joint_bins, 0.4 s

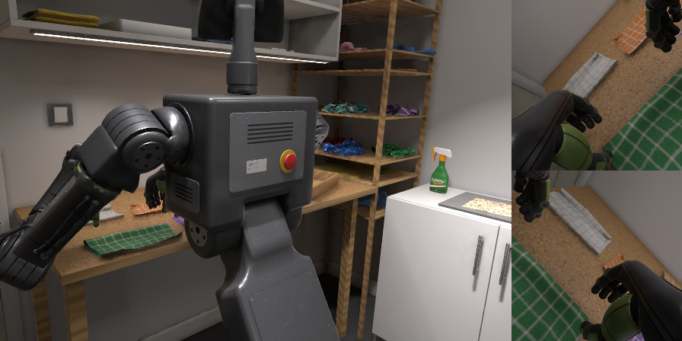R joints 41 17 -52 115 18 -97 46, 457 -22 79, 1 0 -100, 98 22 1, 42, tips 15 18 124, 21 75 125, 4 75 125, -13 76 122, -28 77 109. L joints 27 34 -28 122 31 -89 27, 463 168 79, 1 0 -100, -97 26 -1, 42, tips 15 -19 125, 21 -75 125, 4 -75 125, -13 -76 121, -28 -77 109. Torso joints 463. Base. Camera -575 488 453, 73 -65 -22, -66 -75 3

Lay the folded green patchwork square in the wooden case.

125 129 127 133 126 126 130 111 128 128 128 128 128 128 128 128 128 128 128 128 128 128 128 123 131 129 134 127 130 129 110 128 128 128 128 128 128 128 128 128 128 128 128 128 128 128 128 128 128 128
